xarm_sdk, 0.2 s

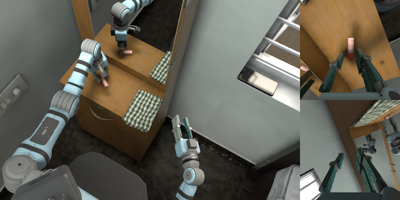R 524 -116 112, 78 61 -14, -53 76 36, 36. L 566 311 45, 8 -4 -100, -86 50 -9, 36. Camera 72 -158 1226, 38 16 -91, 50 -87 5
right.set_servo_cartesian([524.2, -115.5, 112.3, 111.1, 67.0, 147.7])
right.set_gripper_position(258)
left.set_servo_cartesian([566.0, 310.8, 45.3, -174.8, 0.2, -120.3])
left.set_gripper_position(252)

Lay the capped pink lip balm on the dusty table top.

right.set_servo_cartesian([524.1, -115.7, 112.3, 111.1, 67.0, 147.7])
left.set_servo_cartesian([562.7, 311.7, 80.1, -175.0, 0.0, -120.3])
